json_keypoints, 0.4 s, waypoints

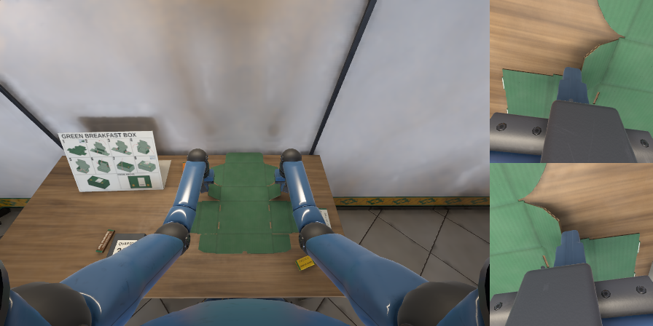R 592 -181 66, 1 -1 -100, 0 -100 1, 0. L 591 182 66, 0 0 -100, 1 -100 0, 0. Base. Camera 104 0 880, 62 0 -79, 0 -100 0
{"right": {"points": [590.9, -180.3, 186.1, 591.8, -171.3, 66.0, 591.8, -191.3, 66.2]}, "left": {"points": [590.8, 181.0, 186.2, 590.7, 171.5, 66.1, 590.5, 191.5, 66.2]}, "base": [0.0, 0.0, 0.000]}

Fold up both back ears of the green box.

{"right": {"points": [591.1, -131.8, 202.5, 591.6, -121.8, 82.5, 591.8, -141.8, 82.5]}, "left": {"points": [591.3, 132.0, 203.3, 590.8, 121.6, 83.3, 590.6, 141.6, 83.2]}}
